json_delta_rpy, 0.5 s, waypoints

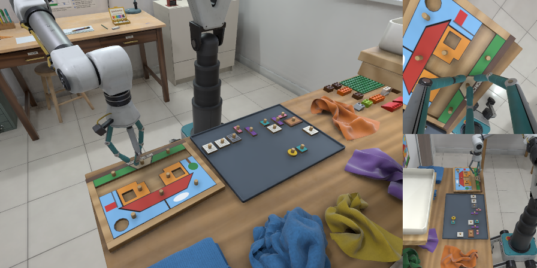R 379 -502 784, -2 -2 -100, -100 -9 2, 21, tips 0 -17 199, 14 8 200, -14 8 199. Base. Camera 912 -582 1288, -66 39 -64, 52 86 -1

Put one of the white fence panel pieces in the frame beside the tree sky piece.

{"arm": {"position": {"x": 24.2, "y": 202.7, "z": -0.1}, "rotation": {"roll": 0.4, "pitch": -0.6, "yaw": 0.0}, "thumb": {"thumb_x": 0.0, "thumb_y": -0.5, "thumb_z": 0.1}, "index": {"index_x": 0.1, "index_y": 0.0, "index_z": 0.0}, "middle": {"middle_x": -0.4, "middle_y": 0.2, "middle_z": 0.5}}, "base": {"forward": 0.0, "left": 0.1, "turn_left": 0.0}}
